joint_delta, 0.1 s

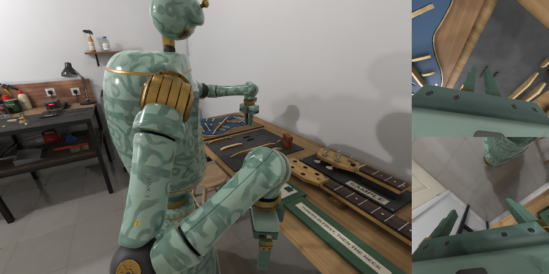R joints -16 39 18 142 155 165 138, 242 -361 86, -1 1 -100, 18 98 0, 110. L joints 43 59 -39 93 104 -115 -83, 456 414 80, 0 0 -100, 59 -80 0, 19. Torso joints 383. Base. Camera 101 -662 511, 7 90 -42, 99 -10 -4

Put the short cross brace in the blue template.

R500499501500500500500500 L546432459501495459533500 B500500500
